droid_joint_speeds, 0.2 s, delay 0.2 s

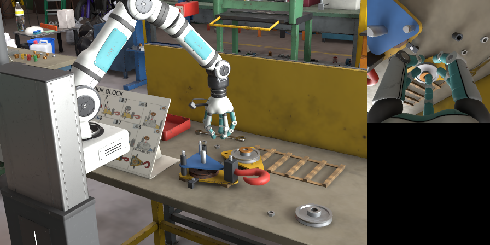R joints 21 33 103 1 44 -8, 565 -190 121, 1 0 -100, 97 -23 1, 40, tips 0 -28 146, 26 -9 147, 17 22 146, -16 22 147, -27 -9 146. Torso joints 697. Base. Camera -907 -1144 833, 74 57 -35, 59 -80 -4

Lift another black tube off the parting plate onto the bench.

[0.18, -0.64, 0.82, 0.01, -0.16, -0.07, 0.75, 0.000, 0.000, 0.000, 0.000, 0.000, 0.000, 0.000, 0.000, 0.000, 0.000, 0.000, 0.000, 0.000, 0.000, 0.000, 0.000, 0.000, 0.000, 0.00]
